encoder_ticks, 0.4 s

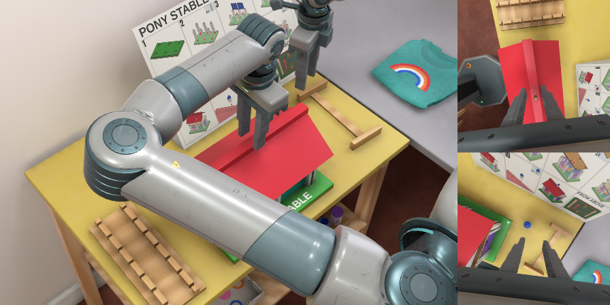R joints 88 40 -86 103 -91 93 -132, 606 -211 876, 0 0 -100, 25 -97 0, 42. L joints 105 26 -96 113 101 -85 -7, 524 60 954, 4 0 -100, 100 -6 4, 34. Torso joints 620. Base. Camera -26 666 1908, 45 -44 -78, -70 -71 0
3045,2508,1067,3220,1008,3102,543,42,3247,2339,950,3337,3193,1085,1968,34,620,0,0,2048

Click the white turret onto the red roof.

2964,2453,1031,3165,925,3028,546,42,3283,2517,956,3382,3232,1034,1838,34,619,0,0,2048
